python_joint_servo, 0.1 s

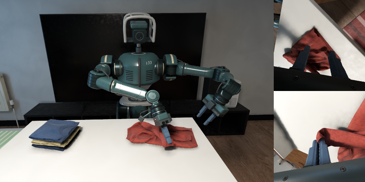R joints 92 3 -104 78 -117 54 -11, 569 109 915, 53 29 -80, -82 -6 -56, 3. L joints 82 64 -80 88 -65 93 -39, 444 309 950, -20 -43 -88, 85 36 -38, 43. Torso joints 363. Base. Camera 1196 -48 1373, -94 3 -33, 3 100 -1
right.servo_j([1.611, 0.061, -1.809, 1.370, -2.039, 0.939, -0.188])
right.gripper.move(0.003)
left.servo_j([1.424, 1.118, -1.389, 1.529, -1.136, 1.628, -0.677])
left.gripper.move(0.043)
torso.move(0.363)
base.move(0.000, 0.000, 0.000)

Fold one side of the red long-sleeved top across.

right.servo_j([1.610, 0.068, -1.808, 1.376, -2.041, 0.939, -0.180])
right.gripper.move(0.001)
left.servo_j([1.444, 1.128, -1.381, 1.514, -1.117, 1.639, -0.559])
left.gripper.move(0.046)
